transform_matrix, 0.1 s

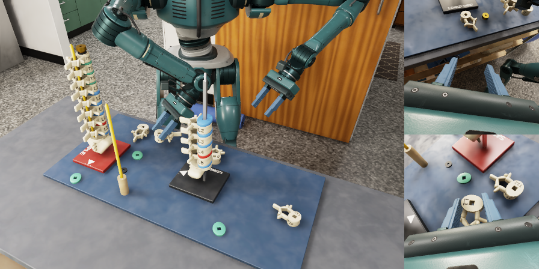R 408 -135 62, 35 -63 -69, -88 -48 0, 40. L 357 199 113, 35 -62 -70, -87 -49 0, 55. Base. Camera 1246 -26 701, -79 3 -61, 3 100 0
right matrix: 0.330 -0.877 0.350 0.408 -0.608 -0.481 -0.632 -0.135 0.722 -0.004 -0.692 0.062; gripper: 0.040
left matrix: 0.346 -0.869 0.354 0.357 -0.604 -0.495 -0.625 0.199 0.718 0.002 -0.696 0.113; gripper: 0.055
base: 0.000 0.000 0.000

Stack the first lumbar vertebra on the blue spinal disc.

right matrix: 0.406 -0.807 0.429 0.421 -0.560 -0.591 -0.581 -0.113 0.722 -0.004 -0.692 0.084; gripper: 0.032
left matrix: 0.345 -0.869 0.354 0.357 -0.604 -0.495 -0.625 0.199 0.718 0.002 -0.696 0.113
